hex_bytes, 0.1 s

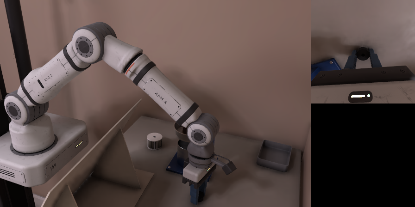R 127 644 700, 1 100 0, -60 1 -80, 32. Base. Camera 1499, 0 44 90, 100 -1 0

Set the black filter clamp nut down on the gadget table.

8097F980180080C81B946800800800
